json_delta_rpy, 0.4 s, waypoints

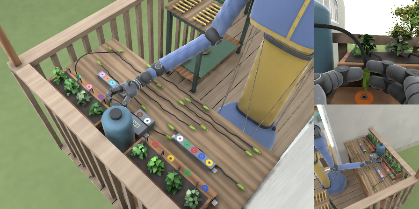R 915 -487 931, 100 -5 -3, -5 -100 -1, 6, tips 0 -17 158, 15 8 161, -15 15 161. Base. Camera 1377 341 2195, -41 -41 -81, -70 71 0

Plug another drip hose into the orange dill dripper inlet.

{"arm": {"position": {"x": -3.7, "y": 1.0, "z": -7.7}, "rotation": {"roll": 1.4, "pitch": 0.1, "yaw": 0.5}, "grip": 0.00, "thumb": {"thumb_x": 0.0, "thumb_y": 17.3, "thumb_z": -9.4}, "index": {"index_x": 0.0, "index_y": -16.2, "index_z": -9.5}, "middle": {"middle_x": 0.0, "middle_y": -15.2, "middle_z": -8.5}}}
